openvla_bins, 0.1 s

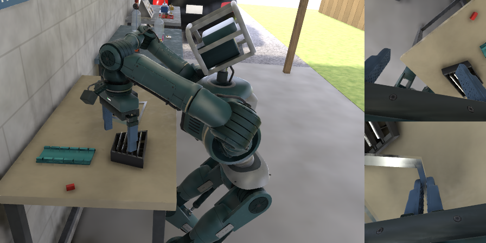R -277 -39 1197, -7 86 50, -100 -10 2, 7. L -159 35 770, -7 87 48, -63 -41 65, 110. Base. Camera 656, 7 -87 -48

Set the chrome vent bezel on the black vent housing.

132 137 113 129 125 127 0 128 128 128 128 128 128 255 128 128 128
